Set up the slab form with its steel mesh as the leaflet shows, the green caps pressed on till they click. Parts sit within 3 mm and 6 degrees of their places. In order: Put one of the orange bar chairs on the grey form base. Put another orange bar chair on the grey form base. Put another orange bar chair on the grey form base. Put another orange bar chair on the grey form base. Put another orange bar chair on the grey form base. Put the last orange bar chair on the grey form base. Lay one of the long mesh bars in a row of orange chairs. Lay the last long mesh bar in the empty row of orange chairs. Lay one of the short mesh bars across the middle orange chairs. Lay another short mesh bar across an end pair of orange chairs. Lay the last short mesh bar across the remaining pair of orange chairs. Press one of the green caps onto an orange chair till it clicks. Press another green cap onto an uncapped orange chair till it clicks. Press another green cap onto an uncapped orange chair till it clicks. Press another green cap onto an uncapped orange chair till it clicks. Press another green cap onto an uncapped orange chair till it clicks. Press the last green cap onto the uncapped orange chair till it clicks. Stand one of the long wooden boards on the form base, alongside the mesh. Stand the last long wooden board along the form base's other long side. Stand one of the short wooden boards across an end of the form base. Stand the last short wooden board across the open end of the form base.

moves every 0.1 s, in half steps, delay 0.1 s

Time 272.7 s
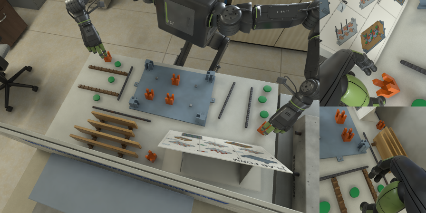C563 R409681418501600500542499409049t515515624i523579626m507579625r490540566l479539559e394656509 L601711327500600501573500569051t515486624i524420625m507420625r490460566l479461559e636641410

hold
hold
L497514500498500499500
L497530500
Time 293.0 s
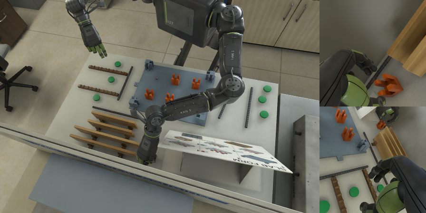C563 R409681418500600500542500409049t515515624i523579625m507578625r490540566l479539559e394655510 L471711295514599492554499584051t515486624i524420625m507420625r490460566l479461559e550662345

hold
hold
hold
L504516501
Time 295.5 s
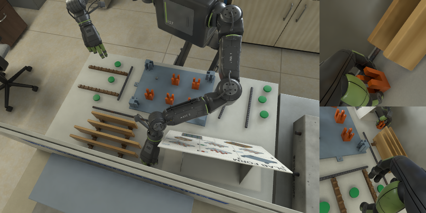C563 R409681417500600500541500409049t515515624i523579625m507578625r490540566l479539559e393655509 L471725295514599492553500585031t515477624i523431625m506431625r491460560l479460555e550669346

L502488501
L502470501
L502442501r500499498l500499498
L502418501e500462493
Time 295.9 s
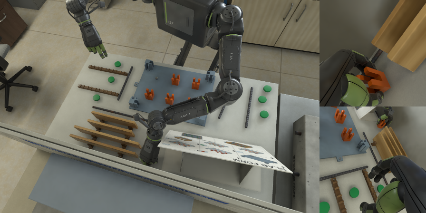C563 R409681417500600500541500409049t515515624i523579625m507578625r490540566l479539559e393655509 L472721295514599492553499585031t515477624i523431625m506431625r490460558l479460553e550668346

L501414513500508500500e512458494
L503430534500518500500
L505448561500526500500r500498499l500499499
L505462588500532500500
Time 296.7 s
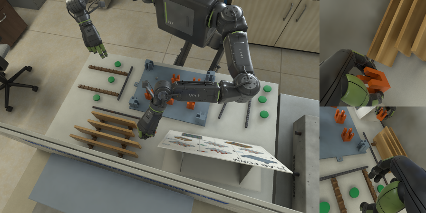C563 R409681417500600500541500409049t515515624i523579625m507578625r490540566l479539559e393655509 L472701321510599487577500563031t515477624i523431625m506431625r490457556l478458551e562659344

L505496612501534498500e514496501
L505498612500532500500
L503502611502532501500
L503502611503532500500
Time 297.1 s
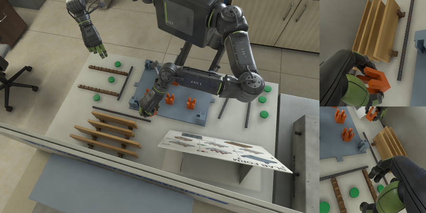C563 R409681417500600500541500409049t515515624i523579625m507578625r490540566l479539559e393655509 L473700345507599485590500543031t515477624i523431625m506431625r490457556l478458551e566659344

L503506611503534500500
L505508610500532500500
L505510610500532500500
L505514610501532498500e467506498
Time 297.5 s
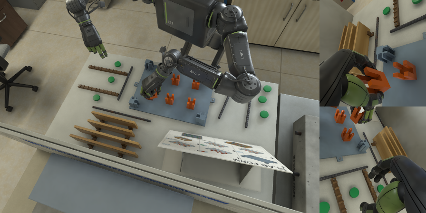C563 R409681417500600500541500409049t515515624i523579625m507578625r490540566l479539559e393655509 L473702368504599484598500520031t515477624i523431625m506431625r490457556l478458551e563661344

L504520607503532500500
L504524607502532501500
L506534601500532500500
L504542590500532500500
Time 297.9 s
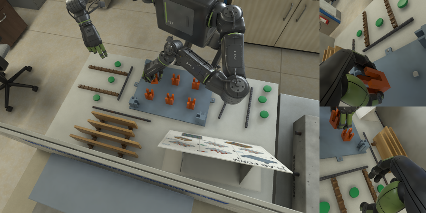C563 R409681417500600500541500409049t515515624i523579625m507578625r490540566l479539559e393655509 L474707391500599484600500496031t515477624i523431625m506431625r490457556l478458551e555664344

L505546568501532498500
L503546540502528501500
L504534515502520501500
hold
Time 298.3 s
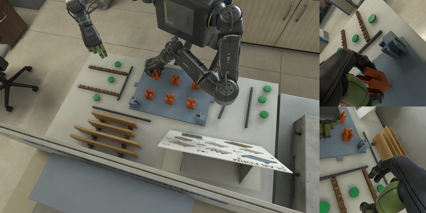C563 R409681417500600500541500409049t515515624i523579625m507578625r490540566l479539559e393655509 L474717404497599485597499475031t515477624i523431625m506431625r490457556l478458551e549671346

L502502501
hold
L502498501
L503500500
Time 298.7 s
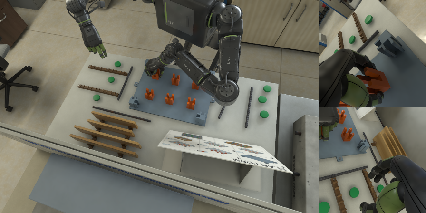C563 R409681417500600500541500409049t515515624i523579625m507578625r490540566l479539559e393655509 L474718404497599485596499473031t515477624i523431625m506431625r490457556l478458551e550672347

R503498500 L502504501500502500500
L502508501
L502510501
L502512501
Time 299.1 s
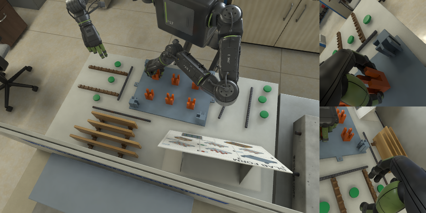C563 R409681417500600500541500409049t515515624i523579625m507578625r490540566l479539559e393655509 L474719404497599485596499472031t515477624i523431625m506431625r490457556l478458551e550673347

L502514501
L504514501e504506501
L503512500e503502500
L503506500
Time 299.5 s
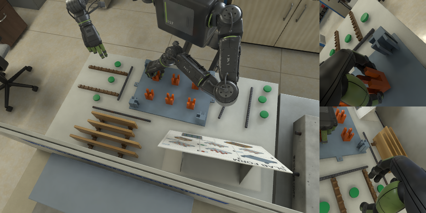C563 R409681417500600500541500409049t515515624i523579625m507578625r490540566l479539559e393655509 L474723404497599485596499472031t515477624i523431625m506431625r490457556l478458551e550675347

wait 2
Lt500492498i500504499m500504499
L503498500t500501500i500501500m500501500
Lt500502500i500498500m500498500
Lt500504500i500496500m500496500
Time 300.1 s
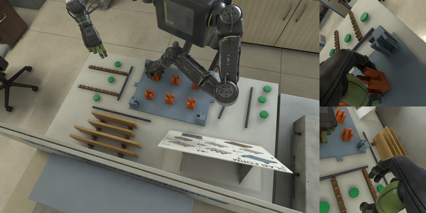C563 R409681417500600500541500409049t515515624i523579625m507578625r490540566l479539559e393655509 L474723404497599485596499472032t515478624i524431625m506431625r490457556l478458551e550675347

Lt500507500i500491500m500491500r500501502l500501501
L502498501m500492500r500503503l501502505
Lt500504500r500502506l500501504
L502494501t500501500r500501504l501502504
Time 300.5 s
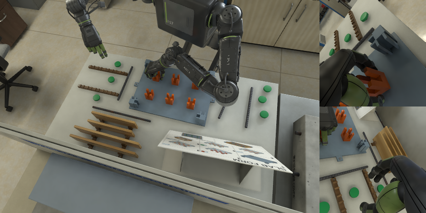C563 R409681417500600500541500409049t515515624i523579625m507578625r490540566l479539559e393655509 L474723404497599485596499472047t515485624i524423625m506423625r490459558l478460552e550675347

L504480501r500500503l501501504
L504460501r500500502l501501504
L503438500r500500502
L502426501r500500502
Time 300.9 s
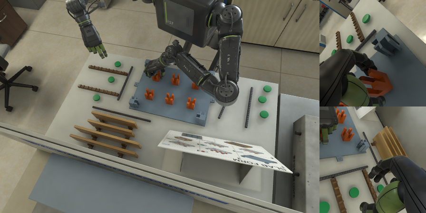C563 R409681417500600500541500409049t515515624i523579625m507578625r490540566l479539559e393655509 L474719404497599485596499472049t515486624i524421625m506421625r490460562l479461558e550672347

L501442498499498502500r500500502
L503472492498496503500r500500502l500500501
L505508486498494503500
L503532485498492503500
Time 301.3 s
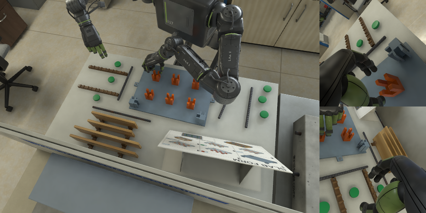C563 R409681417500600500541500409049t515515624i523579625m507578625r490540566l479539559e393655509 L474708403496599484596500473049t515486624i524421625m506421625r490460565l479461559e548665345

L503530490
L502512497499498502500
hold
hold
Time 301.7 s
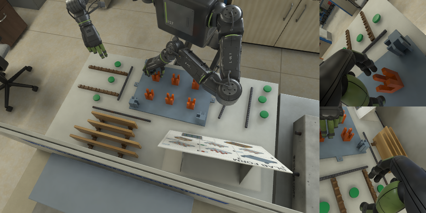C563 R409681417500600500541500409049t515515624i523579625m507578625r490540566l479539559e393655509 L474713401495598483597501477049t515486624i524421625m506421625r490460566l479461560e551669346

hold
Lt500502501i499496501m500505498
Lt500511502i497487502m499518489
Lt500520500i494479500m499530471
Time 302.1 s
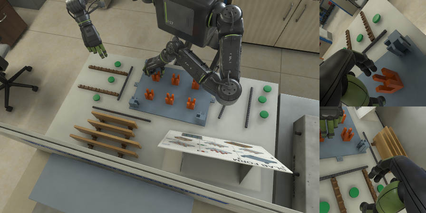C563 R409681417500600500541500409049t515515624i523579625m507578625r490540566l479539559e393655509 L474713401495598483597501477051t515487625i523419626m506424624r490460566l479461560e551669346

Lt501522498i494479497m500529458
Lt501516497i495486497m501515465
Lm501505479
Lt500503499
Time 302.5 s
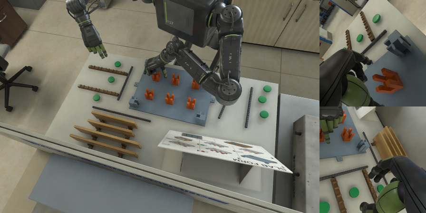C563 R409681417500600500541500409049t515515624i523579625m507578625r490540566l479539559e393655509 L474713401495598483597501477070t515510623i516395624m506456580r490460566l479461560e551669346

Lm500501496
hold
Lm500500499
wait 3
L503490482496488502500t500494502i500507502e502490497
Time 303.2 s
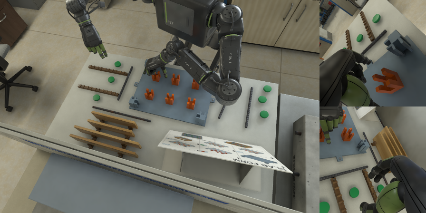C563 R409681417500600500541500409049t515515624i523579625m507578625r490540566l479539559e393655509 L474713401495598483597501477072t515512623i516394624m506457574r490460566l479461560e551669346

L503482462493480507500t500482502i500517502e512486497
L503474441491476509500t500484501i500516501
L505468422490476507500t500489500i500512500
L505466408488476506500t499492499i499511499
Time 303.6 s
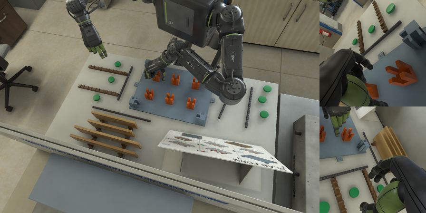C563 R409681417500600500541500409049t515515624i523579625m507578625r490540566l479539559e393655509 L474709391493597477599505491047t515496625i516411625m506457574r490460566l479461560e554667345

L503466404488476506500t499487500i499512500
L503466401488476506500t500487500i500512500
L503468401488476506500t500489500i500512500e540478499
L504470399488476506500t500491500i500512500e533480502
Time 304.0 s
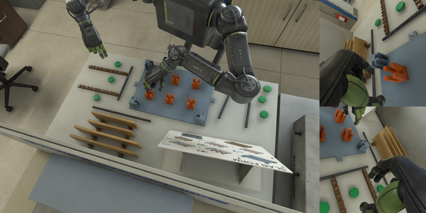C563 R409681417500600500541500409049t515515624i523579625m507578625r490540566l479539559e393655509 L474702370494595468599509508027t515483625i515425625m506457574r490460566l479461560e564662344

L502472398489476505500t500491500i500511500e526486502
L502474398488476503500t501490500i500505500e516488502
L502476398488476503500t501499500e509488501
L502478398488476503500t501495498i501507498m500500499r500500499l500499499e507490500
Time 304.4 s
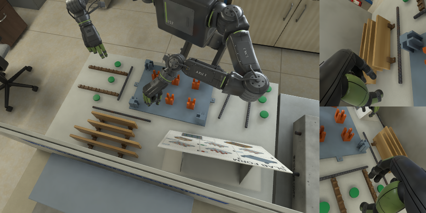C563 R409681417500600500541500409049t515515624i523579625m507578625r490540566l479539559e393655509 L474696348498591459596513525011t515472625i515435625m506457574r490460566l479461560e570659345

L502482398488476503500t500498499i500502499m500500501r500500501
L501482397486476502500t500493499i500506499m500500499r500500499
L501486397486476502500t500490498i501508498m500500497r500500497l500500497
L501490397487476501500t501488497i502511497l501500497
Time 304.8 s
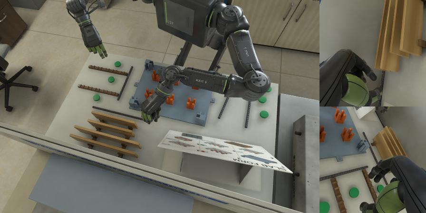C563 R409681417500600500541500409049t515515624i523579625m507578625r490540566l479539559e393655509 L474693325505587451590518540004t515468623i516440624m506457573r490460565l479460559e570658345

L501494397487476501500t500502501i500497501m500500502r500500501l500501501
L501500397487476501500t499507503i498491503m500500502l500500502e472500497
L502508398486476499500m500500502l500500502e470502498
L500522401486476499500i499496501m500500501r500500501l500500501e457510498
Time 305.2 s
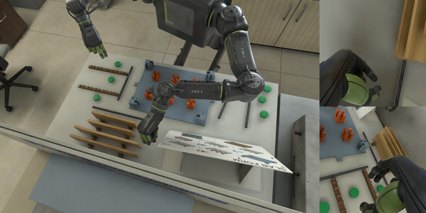C563 R409681417500600500541500409049t515515624i523579625m507578625r490540566l479539559e393655509 L474693302514583446582522554004t515467624i516440625m506457573r490460565l478461559e565658344

L500540411487476498500t500501500
L499558437490480497500
L500572466491484499500
L499568487493490500500
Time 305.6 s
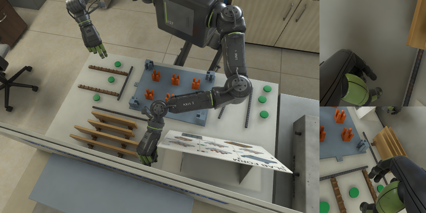C563 R409681417500600500541500409049t515515624i523579625m507578625r490540566l479539559e393655509 L475702285525578442572525564007t515469625i515438625m506457574r490460566l478461559e557662344

L500554497
L502528501
hold
L502498501
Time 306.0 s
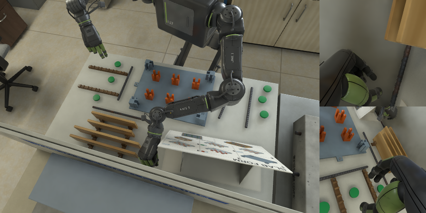C563 R409681417500600500541500409049t515515624i523579625m507578625r490540566l479539559e393655509 L474712284527576441570526566007t515469625i515438625m506457574r490460566l478461559e553668345

hold
Lt500494500i500505500
hold
Lt500494500i501505500
Lt501496499i501504499
Lt501492497i502508497m500500498r500499498l501500499
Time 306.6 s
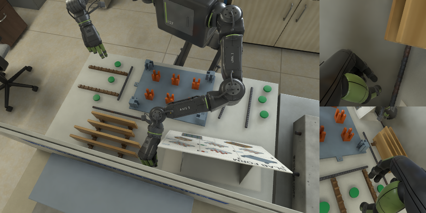C563 R409681417500600500541500409049t515515624i523579625m507578625r490540566l479539559e393655509 L474712284527576441570526566000t515464625i516442626m506457574r490460566l478461559e553668345

Lt500497499i500503499m500500499r499500500l501500500
Lt500494498i500506498m500500498r500500499l500500499
Li500504499m500500497r500500497l500500497
Lt501492497i502508497m500500497l501500497
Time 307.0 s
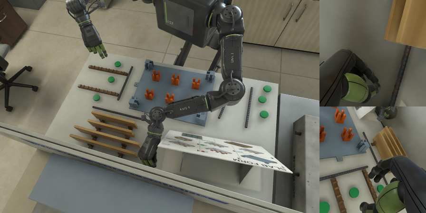C563 R409681417500600500541500409049t515515624i523579625m507578625r490540566l479539559e393655509 L474712284527576441570526566000t515459623i517447624m506457573r490460565l479461559e553668345

Lt501495499i501505499
Lt500499499i500501499r500500501l501500500
Lt500505501i499496501m500500502r500500502l500500502
Lt500508501i499492501m500501503
Lt500508501i499492501m500500502r500500502
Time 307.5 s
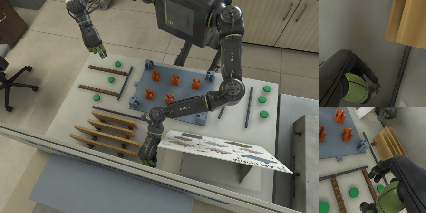C563 R409681417500600500541500409049t515515624i523579625m507578625r490540566l479539559e393655509 L474712284527576441570526566000t515461623i517445625m506457571r490460563l479461557e553668345

Lm500500502r500500502l500500502
hold
hold
Lt500495500i500504500
hold
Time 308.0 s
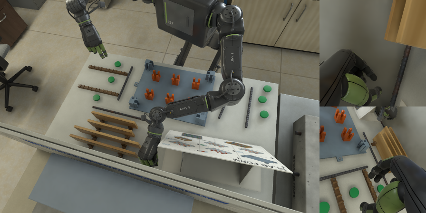C563 R409681417500600500541500409049t515515624i523579625m507578625r490540566l479539559e393655509 L474712284527576441570526566005t515468624i516439625m506457574r490460566l479461559e553668345

Li500504500
Lt500498499i500503499
Lt500493498i501507498m500500498r500500498l500500498
Lt500499500i500502500m500499500r499500500l500499500
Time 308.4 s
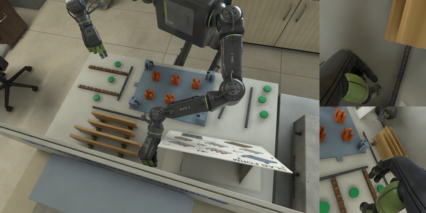C563 R409681417500600500541500409049t515515624i523579625m507578625r490540566l479539559e393655509 L474712284527576441570526566000t515463624i516443625m506457574r490460566l479461559e553668345

Lt500495499i501505499m500500499r500500499l500500499
Lt501491497i502510496m500500497r500500497l500500497
Lt500501500i500501500m500500501r500500501l500500501
Lt500503501i499496501
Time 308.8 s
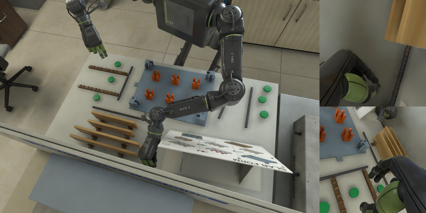C563 R409681417500600500541500409049t515515624i523579625m507578625r490540566l479539559e393655509 L474712284527576441570526566000t515459623i517448624m506457572r490460564l479461558e553668345

Lr500500502l500500502
Lr500500501
hold
L502502501
